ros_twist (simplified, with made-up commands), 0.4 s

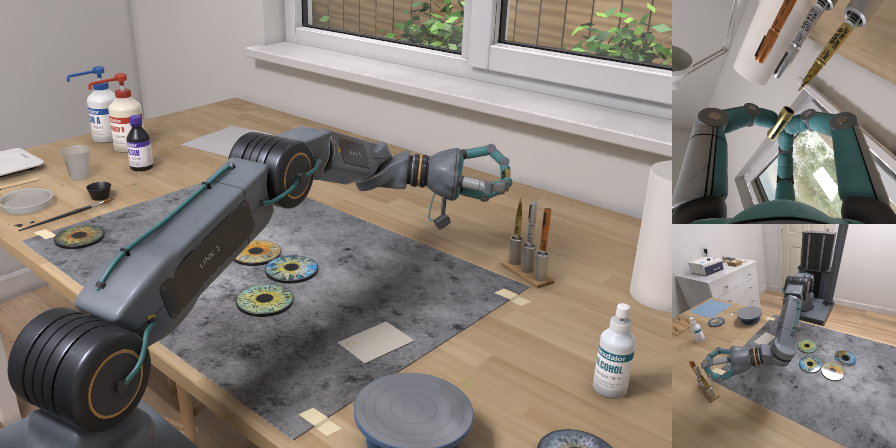R 870 -38 170, 60 -79 -6, 79 61 -7, 6, tips 0 -16 132, 5 6 130, -7 6 130. Camera -216 -711 665, 63 65 -42, 72 -70 -1

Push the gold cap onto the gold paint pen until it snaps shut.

twist: {linear: {x: 0.026, y: -0.027, z: -0.005}, angular: {x: 0.00, y: -0.08, z: 0.02}}
gripper: {position: 0.000}
thumb: {thumb_x: 0.000, thumb_y: 0.000, thumb_z: 0.000}
index: {index_x: 0.000, index_y: 0.000, index_z: 0.000}
middle: {middle_x: 0.000, middle_y: 0.000, middle_z: 0.000}
